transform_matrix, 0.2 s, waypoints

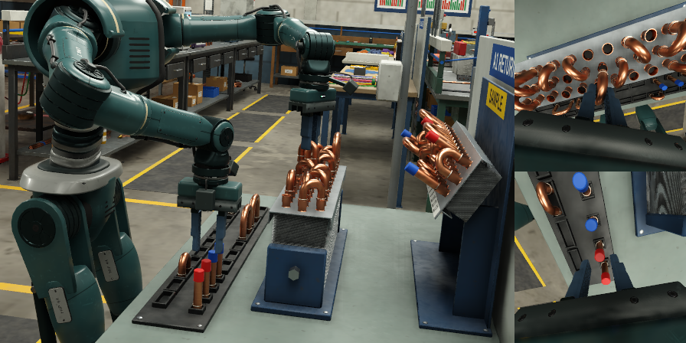R 339 -259 106, 0 0 -100, 100 0 0, 32. L 486 45 261, 0 0 -100, -50 -87 0, 15. Base. Camera 626 -1542 536, -15 97 -21, 98 17 6
right matrix: 0.002 1.000 0.005 0.339 1.000 -0.002 0.001 -0.259 0.001 0.005 -1.000 0.106; gripper: 0.032
left matrix: 0.867 -0.499 0.000 0.486 -0.499 -0.867 0.003 0.045 -0.002 -0.002 -1.000 0.261; gripper: 0.015
base: 0.000 0.000 0.000

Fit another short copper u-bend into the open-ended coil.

right matrix: 0.005 1.000 0.007 0.338 1.000 -0.005 0.001 -0.259 0.001 0.006 -1.000 0.098
left matrix: 0.865 -0.501 0.004 0.487 -0.501 -0.865 0.002 0.045 0.003 -0.004 -1.000 0.251; gripper: 0.000
